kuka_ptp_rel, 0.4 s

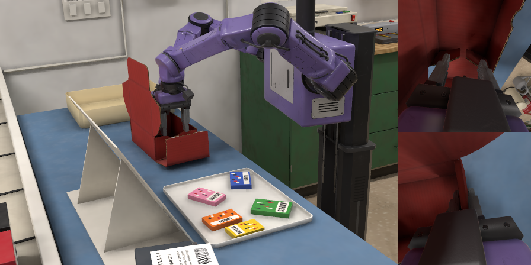R joints 113 37 61 109 -88 -64 82, 565 -103 914, 49 10 -86, 23 -97 2, 18. L joints 133 19 46 95 -25 -75 -9, 505 79 967, 1 -5 -100, -99 -17 0, 61. Torso joints 699. Base. Camera 749 1532 1481, -20 -92 -34, -97 23 -5

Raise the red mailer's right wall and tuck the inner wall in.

R: PTP_REL {A1 0.15, A2 -0.27, A3 -0.19, A4 0.10, A5 -0.54, A6 -0.22, A7 0.92}
R: GRIP(6.2)
L: PTP_REL {A1 0.08, A2 0.14, A3 -0.02, A4 0.16, A5 -0.05, A6 0.05, A7 -0.01}
L: GRIP(61.8)
